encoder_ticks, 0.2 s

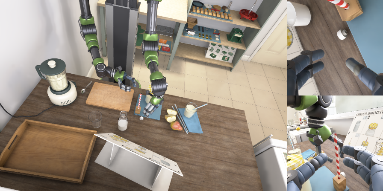R joints -32 3 78 95 -59 -11, 502 204 184, 63 77 0, 77 -63 0, 25, tips 0 -22 146, 12 21 147, -12 21 147. L joints 16 20 78 -12 -105 -54, 606 344 89, 38 -23 -90, -71 54 -44, 36, tips 0 27 145, 12 -27 147, -12 -26 147. Torso joints 666. Base. Camera 1220 289 1010, -63 0 -78, -15 98 12
1686,2085,2933,3132,1375,1928,25,0,-22,146,12,21,147,-12,21,147,2225,2276,2941,1906,856,1434,36,0,27,145,12,-27,147,-12,-26,147,666,0,0,2048

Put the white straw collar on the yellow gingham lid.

1686,2085,2933,3132,1374,1928,26,0,-22,146,12,21,147,-12,21,147,2184,2319,2860,1809,903,1235,37,0,28,146,12,-27,147,-12,-26,147,666,0,0,2048
